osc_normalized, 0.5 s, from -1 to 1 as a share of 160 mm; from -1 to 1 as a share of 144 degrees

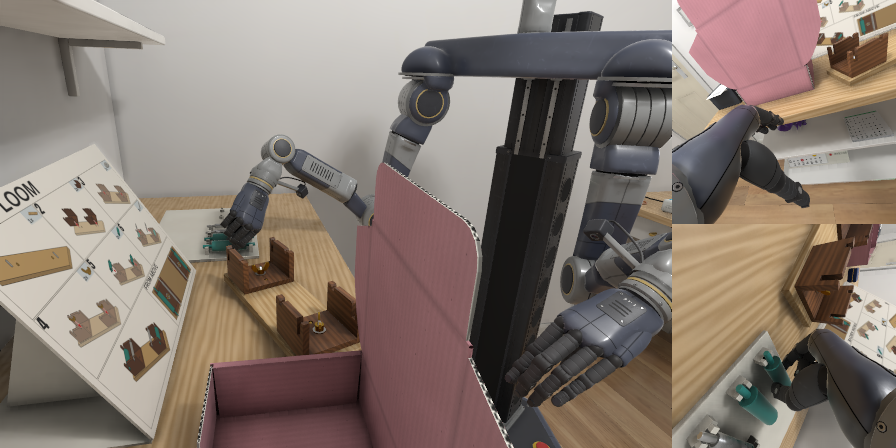R 506 -396 30, 43 -48 -76, 50 83 -24, 8, tips 15 31 124, 15 64 125, 7 43 69, -10 40 61, -21 40 55. L 442 257 48, 18 -31 -93, -95 20 -25, 96, tips 15 12 123, 21 -106 124, 4 -106 125, -13 -107 122, -28 -104 102. Base. Camera 926 368 391, -66 -67 -34, -72 69 3

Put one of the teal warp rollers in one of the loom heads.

[-0.007, 0.043, 0.130, 0.003, -0.002, 0.007, 1.00, 0.000, 0.000, 0.000, 0.000, 0.000, 0.000, 0.001, 0.007, -0.024, -0.005, 0.010, -0.022, -0.004, 0.006, -0.017, 0.000, 0.000, 0.000, 0.000, 0.000, 0.000, -1.00, 0.000, 0.000, 0.000, 0.000, 0.000, 0.000, 0.000, 0.000, 0.000, 0.000, 0.000, 0.000, 0.000, 0.000, 0.000, 0.000, 0.000, 0.000]
